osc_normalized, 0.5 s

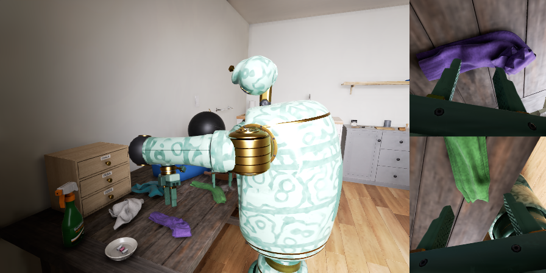R 320 -214 89, -1 -1 -100, -83 -56 2, 70. L 453 38 80, -19 20 -96, -86 44 26, 46. Base. Camera -47 774 539, 41 -89 -19, -91 -42 0

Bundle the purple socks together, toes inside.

[0.000, 0.000, 0.000, 0.000, 0.000, 0.000, -0.27, 0.157, 0.026, 0.001, -0.161, -0.199, 0.368, 0.11, 0.000, 0.000, 0.000]
